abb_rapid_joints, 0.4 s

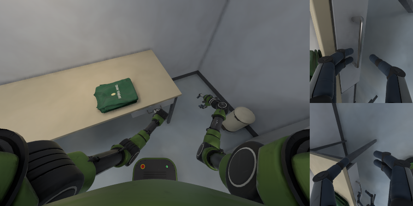R joints 32 11 80 -115 56 -74, 628 -395 847, 46 18 -87, -81 -32 -50, 58, tips 0 -38 145, 12 37 147, -12 37 146. L joints -37 15 63 -9 -72 62, 568 -6 737, 71 30 -64, -59 -25 -77, 37, tips 0 28 145, 12 -27 147, -12 -27 147. Torso joints 655. Base. Head 0 57. Camera 103 -2 1647, 54 0 -84, 0 -100 0
T_ROB_R: MoveAbsJ [31.5,11.1,80.2,-115.4,56.3,-74.4], vmax, fine, tool0;
T_ROB_R: g_MoveTo 57.7;
T_ROB_R: Set_thumb [0.0,-38.1,145.3];
T_ROB_R: Set_index [11.5,36.6,146.7];
T_ROB_R: Set_middle [-11.5,36.8,146.2];
T_ROB_L: MoveAbsJ [-36.6,14.9,62.8,-9.2,-72.5,61.6], vmax, fine, tool0;
T_ROB_L: g_MoveTo 37.3;
T_ROB_L: Set_thumb [0.0,27.8,145.2];
T_ROB_L: Set_index [11.5,-26.6,147.0];
T_ROB_L: Set_middle [-11.5,-26.6,146.7];
Set_torso [655.2];
Set_base [0.0,0.0,0.0];
Set_head [0.1,57.4];

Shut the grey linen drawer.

T_ROB_R: g_MoveTo 57.8;
T_ROB_R: Set_thumb [0.0,-38.4,145.4];
T_ROB_R: Set_index [11.5,36.9,146.7];
T_ROB_R: Set_middle [-11.5,37.1,146.3];
T_ROB_L: MoveAbsJ [-39.7,9.2,75.3,-9.3,-79.6,63.6], vmax, fine, tool0;
T_ROB_L: g_MoveTo 37.7;
T_ROB_L: Set_thumb [0.0,27.9,145.1];
T_ROB_L: Set_index [11.5,-27.3,146.9];
T_ROB_L: Set_middle [-11.5,-27.3,146.7];
Set_base [-0.1,0.2,0.0];
Set_head [-0.1,57.5];
